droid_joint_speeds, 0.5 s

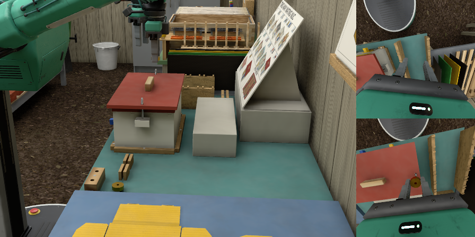R joints 114 11 -102 105 -69 78 -90, 460 57 985, 0 -1 -100, 0 100 -1, 27. L joints 124 57 -110 135 -70 84 -126, 390 227 1001, 0 0 -100, 34 94 0, 43. Torso joints 553. Base. Camera 652 -1400 1344, -8 93 -36, 100 8 0

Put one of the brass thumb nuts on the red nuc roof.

[-0.03, 0.00, -0.02, 0.02, -0.04, -0.03, 0.02, 1.00, 0.00, 0.00, 0.00, 0.00, 0.00, 0.00, 0.00, 0.61, 0.000, 0.000, 0.000, 0.000]
